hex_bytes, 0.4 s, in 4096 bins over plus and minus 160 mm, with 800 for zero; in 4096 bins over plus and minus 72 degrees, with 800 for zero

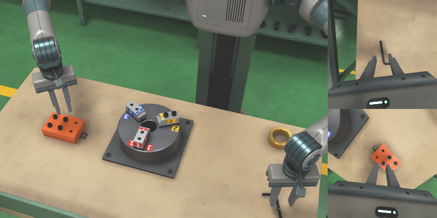R -348 1037 932, 1 100 1, -95 1 -31, 26. L 342 1092 607, 0 100 0, -100 0 -2, 44. Base. Camera 1137, -1 75 67, 100 1 0

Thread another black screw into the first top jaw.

7F58159A27FC80880FCB08008047FF800800800A84800800800
